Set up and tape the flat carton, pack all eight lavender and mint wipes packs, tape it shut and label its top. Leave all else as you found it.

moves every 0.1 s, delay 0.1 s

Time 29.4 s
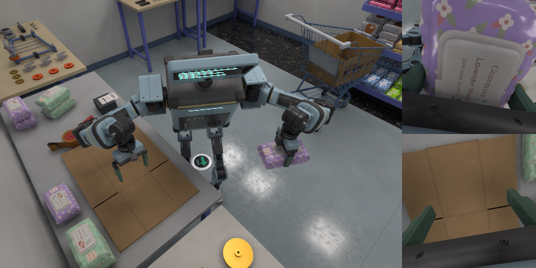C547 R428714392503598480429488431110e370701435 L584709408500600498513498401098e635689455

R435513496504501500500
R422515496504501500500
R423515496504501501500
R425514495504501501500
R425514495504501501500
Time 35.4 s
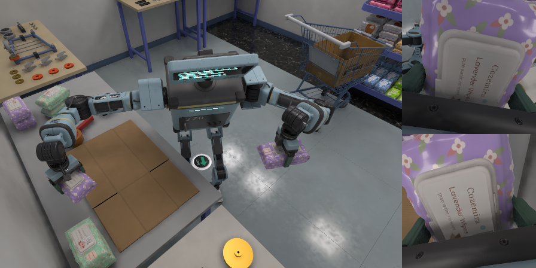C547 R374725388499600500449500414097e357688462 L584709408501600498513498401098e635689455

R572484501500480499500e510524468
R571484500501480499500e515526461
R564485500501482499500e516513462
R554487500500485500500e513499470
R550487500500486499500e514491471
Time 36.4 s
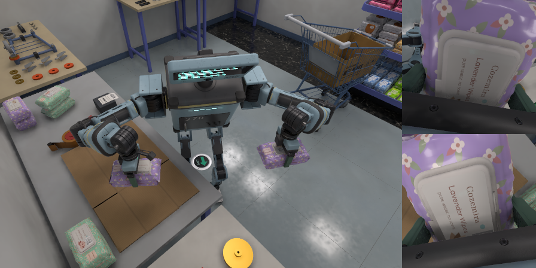C547 R442710388499600500513500401097e379687423 L584710408500600498513498401098e635689455

R513495501e506493494
R499499500500500499500
R498499500
hold
hold
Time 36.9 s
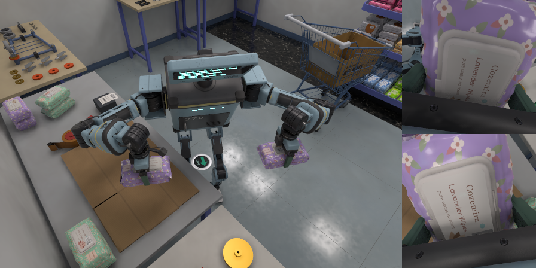C547 R443709388500600500513500401097e381685421 L584709408500600498513498401098e635689455

hold
hold
hold
hold
hold
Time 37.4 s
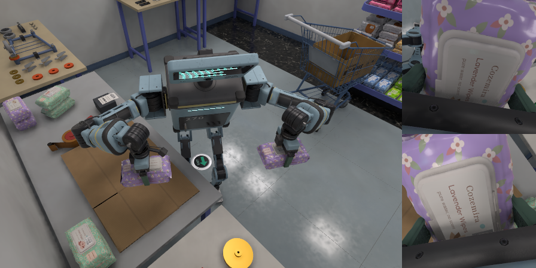C547 R443709388500600500513500401097e381685421 L584709408500600498513498401098e635689455

hold
hold
B498499497
B494496488
B488492477
B483488466
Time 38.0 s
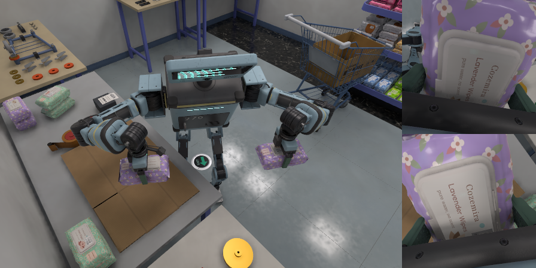C547 R435710394499600500509500400097e376685428 L577710407500600499508499400098e631689453

B477485455
B472483446
B468480438
B465478432
B462477427
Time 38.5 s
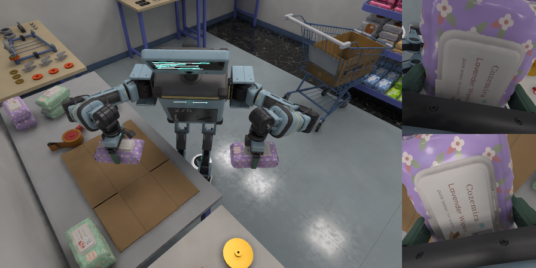C547 R403709423500600500488500401097e350685471 L544710408500600499488499401098e605689441

B461477424
L501498501499500500500 B460476423
B460476424
B461477425
R501498500500500500505 B463478429
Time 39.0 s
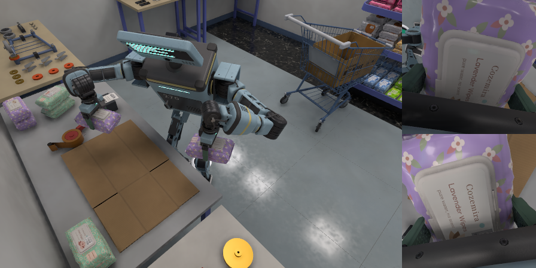C547 R368710476500600500460500408097e332685536 L499709420500600498460498408098e567689434

R501498500 B467480435
B470482442
B475484451
B480486460
B485490470
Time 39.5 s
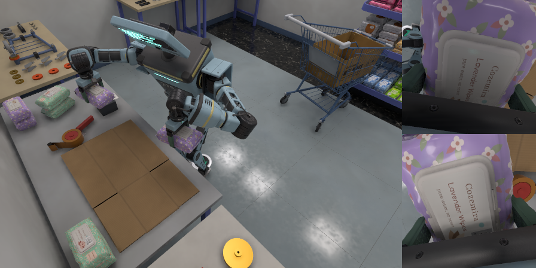C547 R354709518500600500442500419096e331685585 L470709437499600498442498419098e539688436

B491494481
B497497492
B500497495
L500500499 B502494489
B504489478
